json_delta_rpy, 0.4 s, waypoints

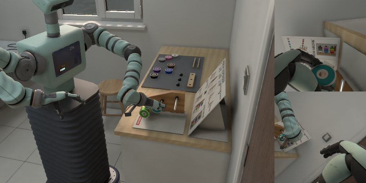R 398 -303 339, 35 36 -87, 61 61 50, 81, tips 13 -10 103, 18 89 104, 3 90 105. L 538 87 156, -18 71 -68, -97 -25 0, 51, tips 13 -13 104, 17 -77 107, 3 -76 105. Base. Camera 1037 -849 875, -47 73 -51, 86 52 -5

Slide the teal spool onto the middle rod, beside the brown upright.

{"right": {"position": {"x": -0.1, "y": -0.4, "z": -0.1}, "thumb": {"thumb_x": -0.1, "thumb_y": 0.1, "thumb_z": 0.0}, "index": {"index_x": 0.1, "index_y": -0.1, "index_z": 0.0}, "middle": {"middle_x": 0.0, "middle_y": -0.1, "middle_z": 0.0}}, "left": {"position": {"x": -0.6, "y": 0.4, "z": -0.1}, "rotation": {"roll": 0.0, "pitch": -0.1, "yaw": 0.0}, "grip": 0.45, "thumb": {"thumb_x": -1.4, "thumb_y": -10.9, "thumb_z": -1.4}, "index": {"index_x": 0.4, "index_y": 1.1, "index_z": 0.6}, "middle": {"middle_x": 0.5, "middle_y": 10.0, "middle_z": -1.0}}, "base": {"forward": 0.0, "left": -0.1, "turn_left": 0.0}}
